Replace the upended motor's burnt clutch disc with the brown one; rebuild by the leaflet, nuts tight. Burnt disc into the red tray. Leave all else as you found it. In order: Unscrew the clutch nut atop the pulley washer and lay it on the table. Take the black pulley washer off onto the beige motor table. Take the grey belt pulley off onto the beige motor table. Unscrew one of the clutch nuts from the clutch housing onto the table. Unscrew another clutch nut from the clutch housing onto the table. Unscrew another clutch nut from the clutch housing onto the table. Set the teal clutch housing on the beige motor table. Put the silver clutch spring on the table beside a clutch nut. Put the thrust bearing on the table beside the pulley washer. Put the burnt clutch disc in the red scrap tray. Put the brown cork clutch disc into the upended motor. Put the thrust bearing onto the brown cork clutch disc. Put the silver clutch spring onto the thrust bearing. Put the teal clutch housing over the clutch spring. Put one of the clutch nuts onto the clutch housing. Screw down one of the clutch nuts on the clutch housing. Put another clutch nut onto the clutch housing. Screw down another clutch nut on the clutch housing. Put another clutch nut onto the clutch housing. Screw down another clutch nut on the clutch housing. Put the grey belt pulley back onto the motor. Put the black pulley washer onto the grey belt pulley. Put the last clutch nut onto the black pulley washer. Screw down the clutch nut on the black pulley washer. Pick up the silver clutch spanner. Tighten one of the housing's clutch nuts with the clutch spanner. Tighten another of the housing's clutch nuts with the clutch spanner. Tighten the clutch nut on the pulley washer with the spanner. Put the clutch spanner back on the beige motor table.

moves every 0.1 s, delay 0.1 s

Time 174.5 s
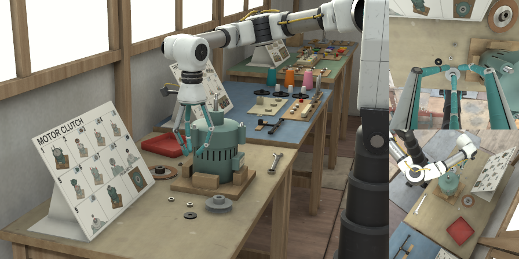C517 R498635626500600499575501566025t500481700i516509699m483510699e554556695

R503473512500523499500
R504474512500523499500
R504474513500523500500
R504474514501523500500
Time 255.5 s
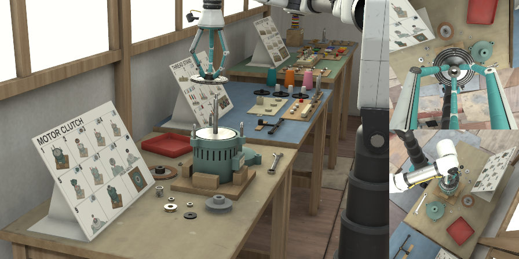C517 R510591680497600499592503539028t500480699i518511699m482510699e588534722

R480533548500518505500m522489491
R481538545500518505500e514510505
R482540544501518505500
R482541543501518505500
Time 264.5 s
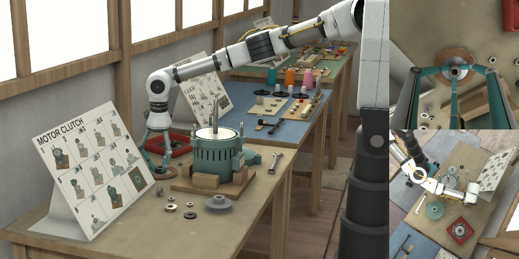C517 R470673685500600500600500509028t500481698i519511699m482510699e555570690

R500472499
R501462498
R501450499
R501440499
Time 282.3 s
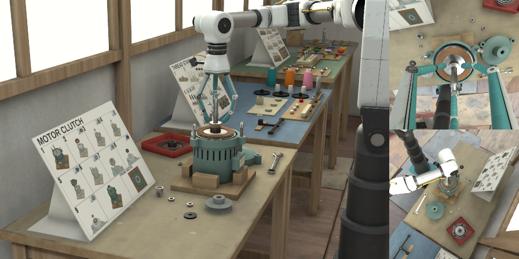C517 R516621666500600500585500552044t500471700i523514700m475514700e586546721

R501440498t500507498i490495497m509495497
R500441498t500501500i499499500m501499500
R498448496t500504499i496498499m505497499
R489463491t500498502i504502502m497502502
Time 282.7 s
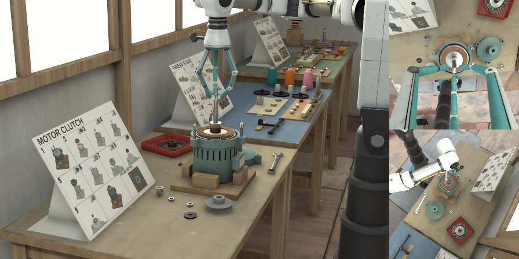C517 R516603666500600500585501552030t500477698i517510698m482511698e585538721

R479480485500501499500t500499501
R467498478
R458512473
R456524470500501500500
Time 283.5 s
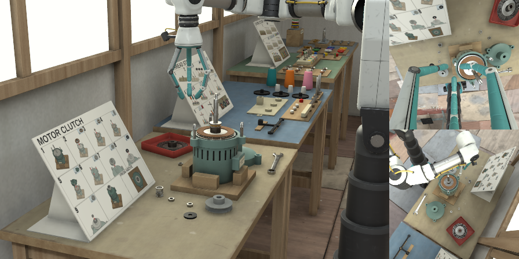C517 R496601653502600499586499551035t500476700i521512700m479512700e562539706

R467549478500501502500
R470552480
R473554482500501501500
R479556485500501501500
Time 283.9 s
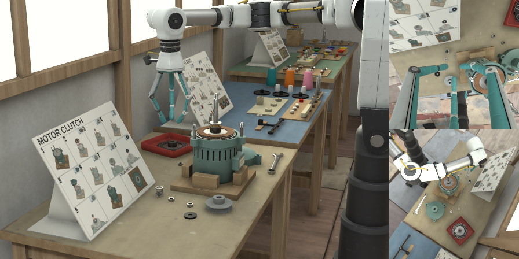C517 R482617645501600500587499550035t500476700i521512700m479512700e553547696

R484559488500501501500
R489560492
R494562494500501501500
R497560497
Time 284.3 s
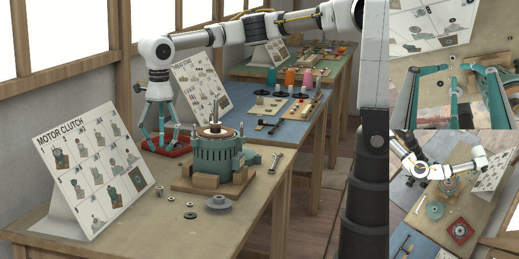C517 R474641640501600500588499548035t500476700i521512700m479512700e548557687

R499556497500501501500
R500545499
R500533498500501501500
R500518499
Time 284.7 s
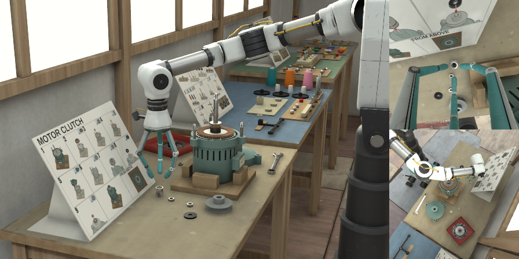C517 R473661639501600499588499548035t500476700i521512700m479512700e548566682

hold
hold
hold
R501505499
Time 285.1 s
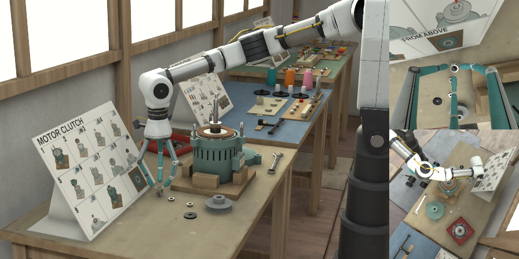C517 R473666639501600499588500547035t500476700i521512700m479512700e548568680

R501510499
R502515499
R501514499
R501510499
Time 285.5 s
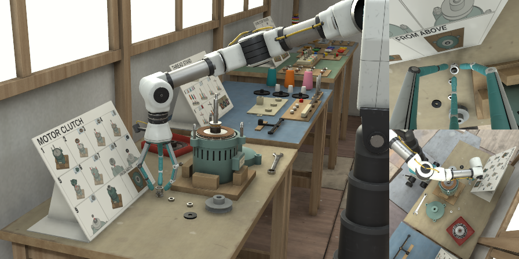C517 R473670639501600499588500547035t500476700i521512700m479512700e548570679

hold
hold
hold
Rt500503500i497498500m503498500
Rt500505500i495497500m505497500
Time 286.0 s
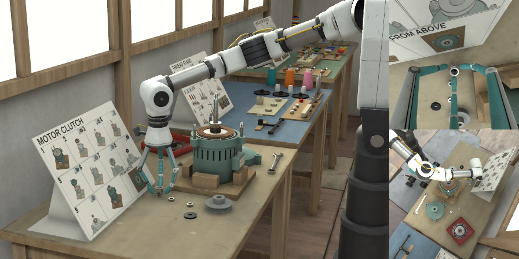C517 R473672639501600499588500547035t500476700i521512700m479512700e548571679

Rt500505500
Rt500505500i495497500m505497500
Rt500505500i495497500m505497500
Rt500505500i495497500m505497500
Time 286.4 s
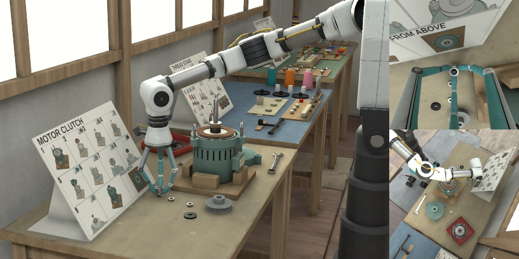C517 R473672639501600499588500547022t500482700i515508700m485509700e548571679

Rt500502499i496498498m503498498
Rt500506497i491495496m509495496
Rt500510496i486492494m514492494
Rt500511496i486492494m515492494
R501498499
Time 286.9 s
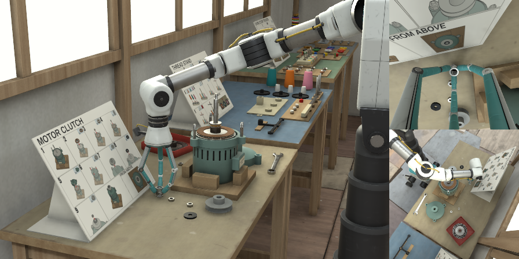C517 R473672639501600499588500547019t500484699i514508699m486508699e548571679

R501492499m514492495
R500484499t500510497i486492495
R500475499
R500467499
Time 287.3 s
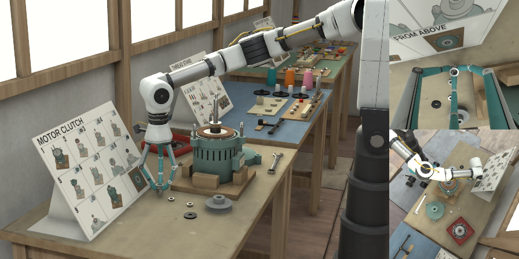C517 R473668639500600499588500547018t500484699i513508699m486508699e548570679

R501455499
R501444499
R504438501
R507436502
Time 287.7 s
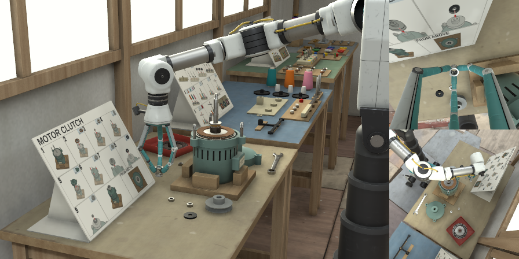C517 R473652640500600499588500547018t500484699i513508699m486508699e548563684

R512437506500499500500
R517438509
R523441513501498499500
R527442515e517472527
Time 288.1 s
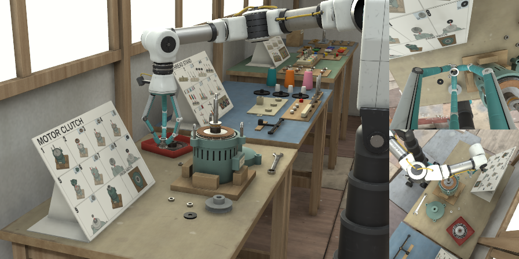C517 R477630642499600499588501548018t500484699i513508699m486508699e551553692

R531445517500498499500e521473529
R534448520e523474529
R537452522500499499500
R539453523500499499500
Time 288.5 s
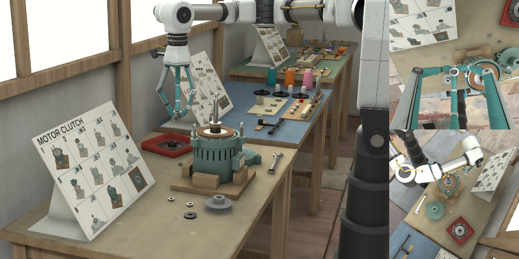C517 R488611649499600500587501550018t500484699i513508699m486508699e558543702

R541454523500498499500
R541455524
R542461524
R542468524500499499500
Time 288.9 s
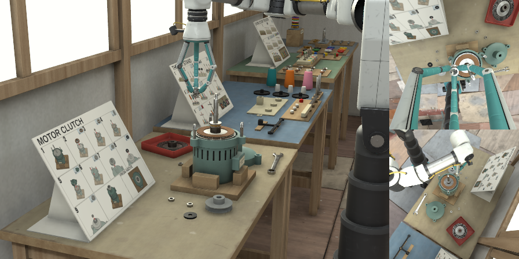C517 R501597657499600500586501551018t500484699i513508699m486508699e569536712

R537483521
R529497517500499499500
R518510510
R509516504
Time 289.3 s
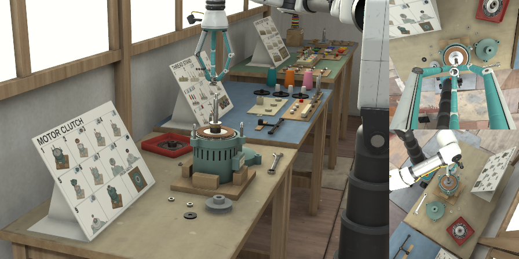C517 R515590665499600499585501552018t500484699i513508699m486508699e582534720

R503514500
R501507498
hold
hold
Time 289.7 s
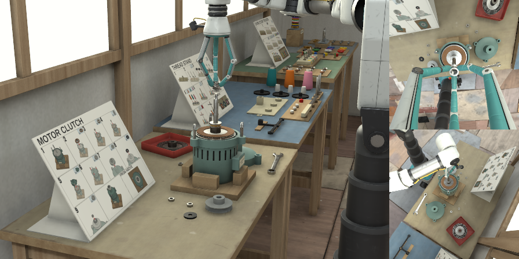C517 R516594666500600499585500552018t500484699i513508699m486508699e584536721

R501503498
R501508498
R501513498
R500517498
R500523498
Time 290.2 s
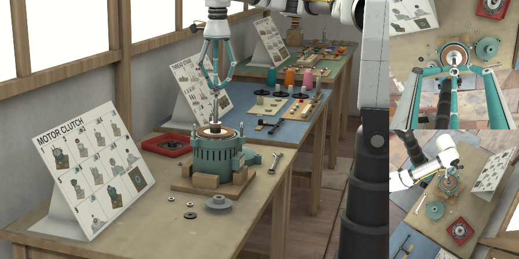C517 R516597666500600499585500552018t500484699i513508699m486508699e584537721

R501530498
R501535499
R501536499
R501532499
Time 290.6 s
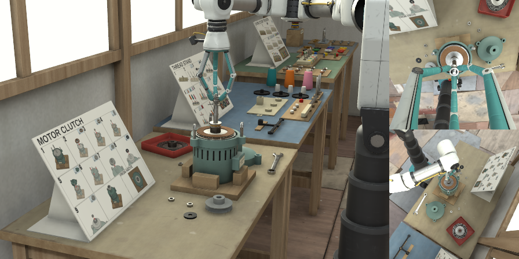C517 R516607666500600499585500552018t500484699i513508699m486508699e585541721

R501527499
R501520499
R501515499
R500508499
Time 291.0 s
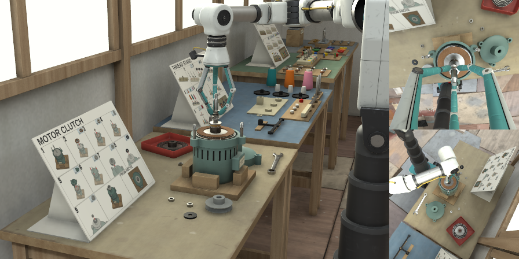C517 R516618666501600499585500552018t500484699i513508699m486508699e586545721

hold
R501500498
hold
hold
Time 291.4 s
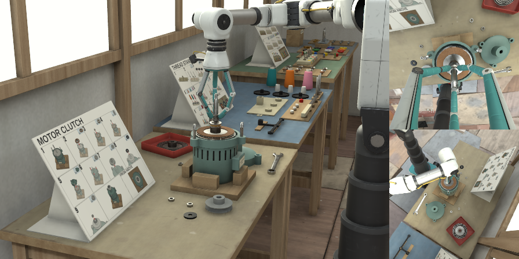C517 R516620666500600499585500552018t500484699i513508699m486508699e586546721

Rt500507498i489494496m511494496
Rt500502500i496498499m504498499
Rt500499500i501500500m499500500
Rt500499500i501501500m499501500
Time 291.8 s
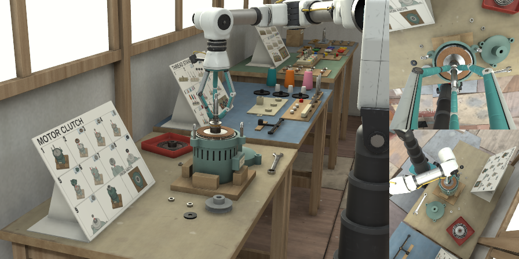C517 R516620666500600499585500552021t500483699i515508700m485509699e586546721

Rt500498500i501501500m498501500
Rt500498500i502501500m498501500
Rt500494500i505503500m495503500
Rt500495500i505503500m495503500
hold
Ri502501500
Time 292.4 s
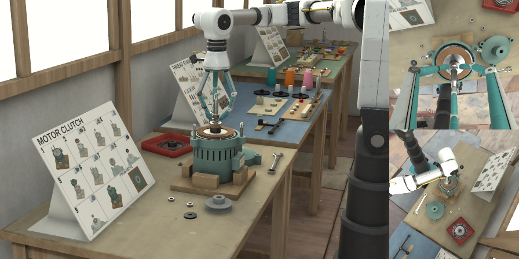C517 R516620666500600499585500552034t500477699i520511700m480512700e586546721

Rt500499500
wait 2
R500490499t500494500i505503500m495503500e501494501
R500479499t500489500i510506500m490506500e500489501
R500464499t500487500i511507500m489506500
R501454498t500492500
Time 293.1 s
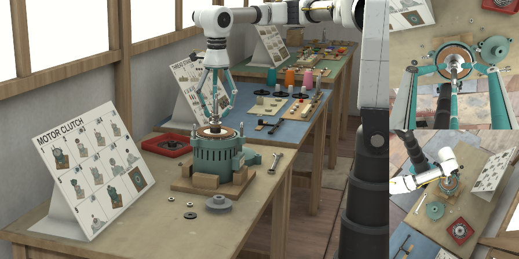C517 R516617666500600499585500552047t500470699i526515700m474515700e586544721

R501445498
R502443499
R503452505501501500500
R506468513501502500500
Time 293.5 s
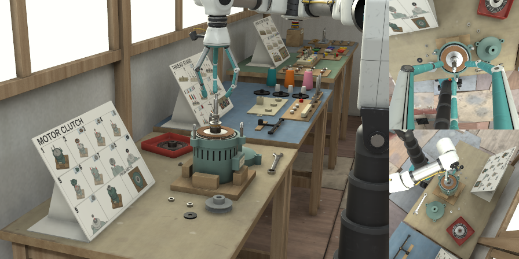C517 R516599666500600499585501552063t500462699i533519700m467519700e585538721

R511488527500505499500
R515506538500508499500
R518524544500510499500
R518536544500511500500
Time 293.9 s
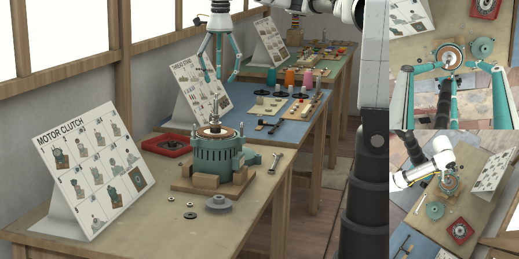C517 R518592672500600500587500549063t500462699i533519700m467519700e591535724

R517545542500511500500
R516549539501511500500e537510509
R515551537501511500500
R514551536501512501500
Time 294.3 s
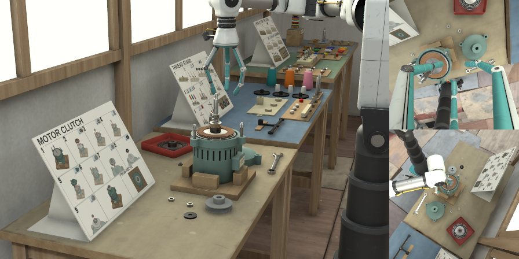C517 R525608690501600499594500535063t500462699i533519700m467519700e605540728

R514551535500511501500
R514552534500511501500
R513554533500511500500
R513555531501511500500
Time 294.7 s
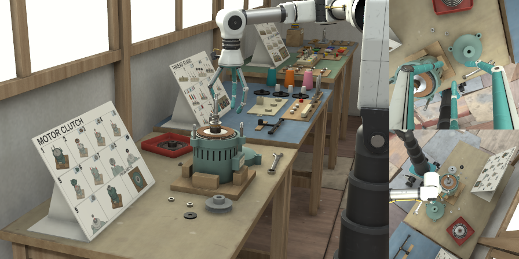C517 R530624701500600499597500523063t500462699i533519700m467519700e614543729

R512553530501510500500
R512549527501509501500
R510540522501508501500
R507530516501506501500
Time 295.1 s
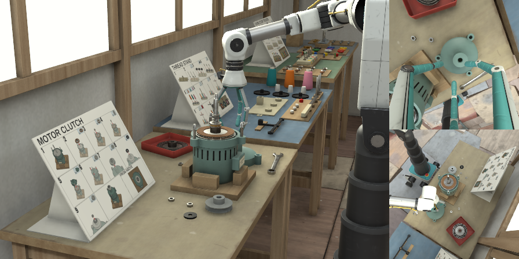C517 R534646714501600499600499509063t500462699i533519700m467519700e618548729

R504516508
hold
hold
R500499499500500500500
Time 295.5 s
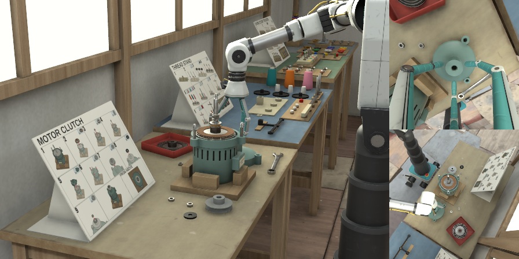C517 R536654718500600500600500504063t500462699i533519700m467519700e619550729

R500499499
hold
hold
hold
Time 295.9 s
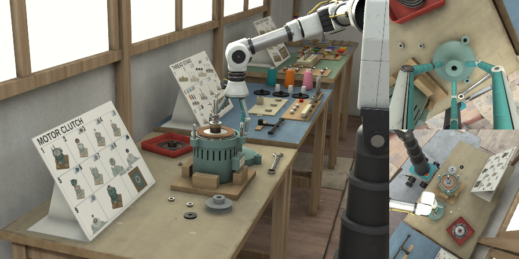C517 R536654718500600500600500504063t500462699i533519700m467519700e619550729

R500498498
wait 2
R500504499
R501509499
R501513499e496502499
R501514499
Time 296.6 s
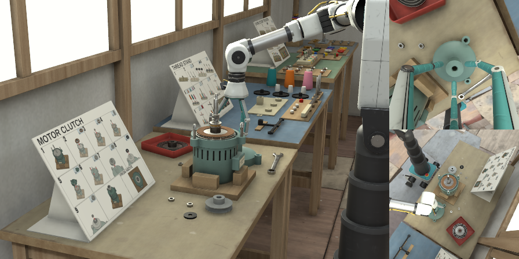C517 R536655718500600500600500504063t500462699i533519700m467519700e619550729

R501514499
R501513499
R501508499
hold
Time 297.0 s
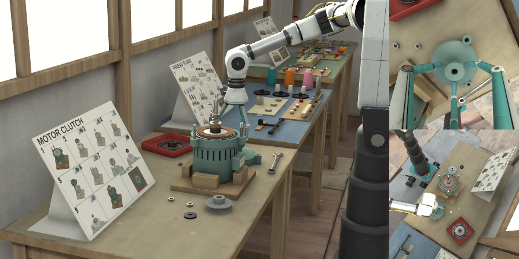C517 R536661718500600500600500504063t500462699i533519700m467519700e617551728

hold
hold
Rt500505500i496497500m504498500
hold
Ri496497500m504497500
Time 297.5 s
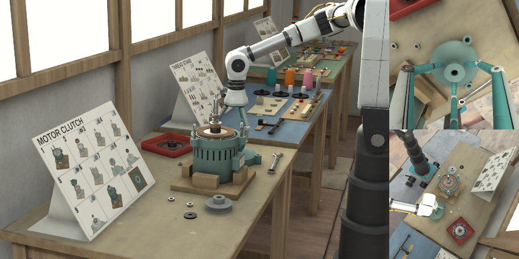C517 R536662718500600500600500504059t500464699i531518700m469518700e617552728

Rt500505500i495497500m504497500
Rm505497500
Rt500505500i495497500m505498500
Rt500505500i500500499m501500500
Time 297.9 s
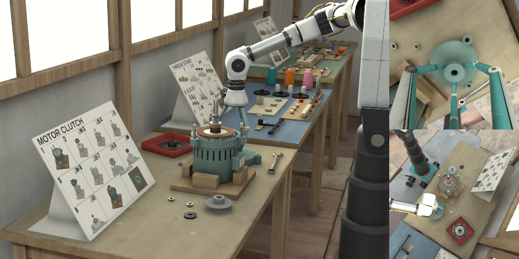C517 R536662718500600500600500504048t500470699i527515700m474515700e617552728

Rt500509498i487493497m513493497
Rt500519494i474485491m526485491
Rt500527491i463479486m536479485
R501496498
R501489499
R501479499
R500467499
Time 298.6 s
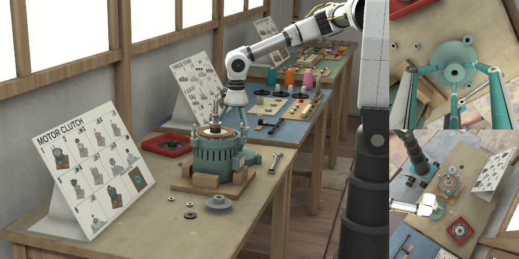C517 R536661718501600500600499504044t500473699i526515699m475514699e617551728

R500454498
R500443498
R500435498
R501432498
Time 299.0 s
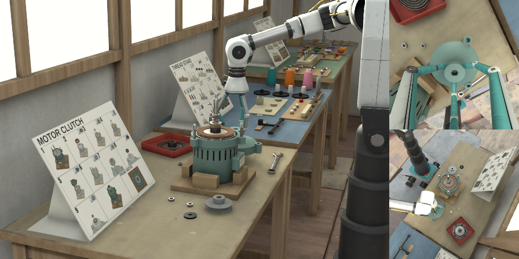C517 R536650718500600500600500504044t500473699i525515699m475514699e620547729

R500432497
R500432496
R498432492
R496433486
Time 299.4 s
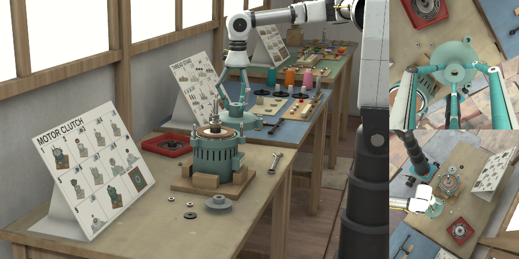C517 R536625718500600500600500504044t500473699i525515699m475514699e624541730

R493436478e488488500
R490440470e483488500
R488443464e477487499
R487446460
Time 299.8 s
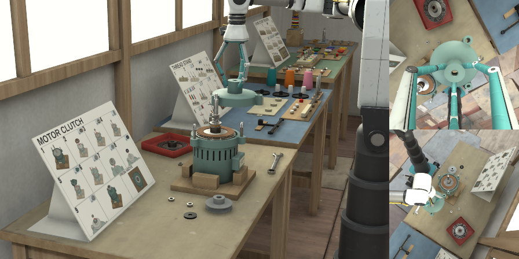C517 R533603712500600500600500504044t500473699i525515699m475514699e620537730

R486449457500499500500
R485453453
R483462449
R481473444
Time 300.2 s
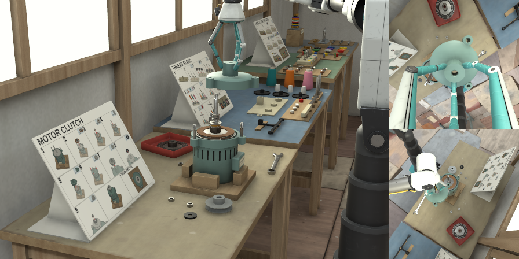C517 R528585698500600500600500504044t500473699i525515699m475514699e609533729

R479483441
R479489439
R482495445e460495484
R486503456
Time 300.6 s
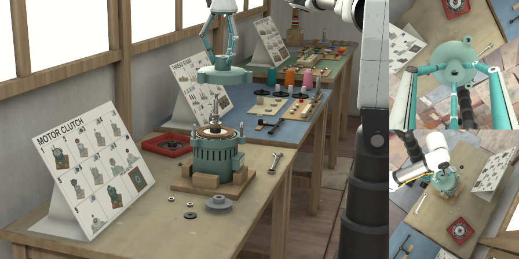C517 R520579678500600500600500505044t500473699i525515699m475514699e591531724

R492510471t500525492m536481485
R497516485
R500515494
R501509498
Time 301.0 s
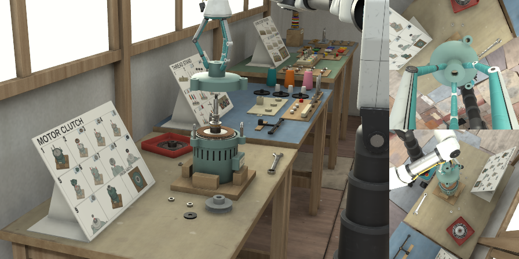C517 R516582666500600500600500505044t500473698i525515699m475515699e583531720

R501501499
hold
hold
R501502498500499500500
R500507498
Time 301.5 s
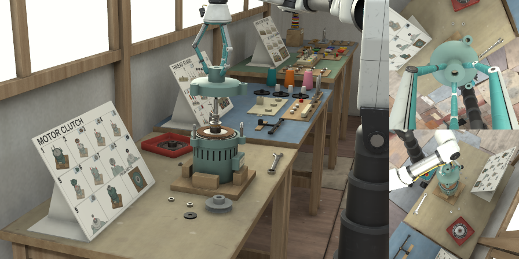C517 R516585666500600500600500505044t500473698i525515699m475515699e583532720

R500513498500499500500
R501517498
R501525498
R501531498
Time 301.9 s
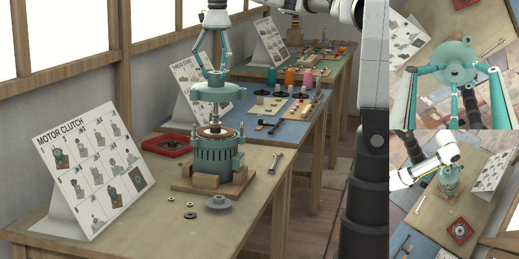C517 R516589666500600499600500506044t500473698i525515699m475515699e583535720

R501535499
R501533498
R501527498
R501520498
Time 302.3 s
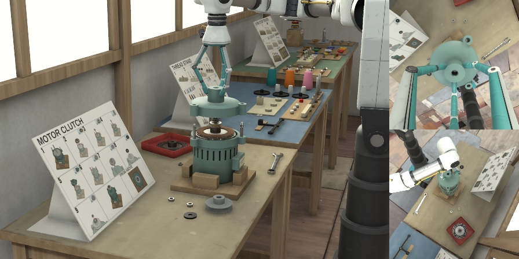C517 R516602666500600499600500506044t500473698i526515699m475515699e584540721

R501516499
R502517499
R501520499
R501522498
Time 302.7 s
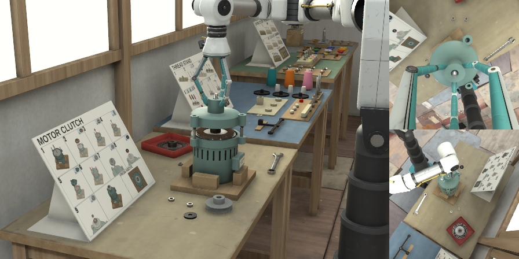C517 R516610666500600499600500506044t500473698i526515699m475515699e585543721

R501519498
R501514498i464480485
hold
R501501498
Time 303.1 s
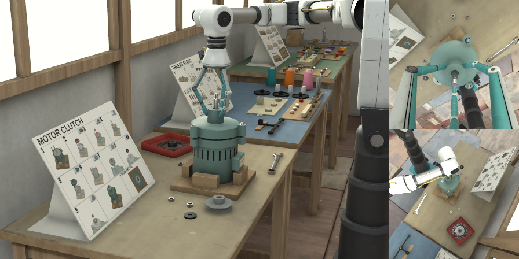C517 R516618666500600499600500506044t500473698i526515699m475515699e586546721

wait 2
R501500499t500512497i481490495m519490495
Rt500499500i500500501m500500501
Ri501500500m499500500
Rt500499500i501501500m499501500
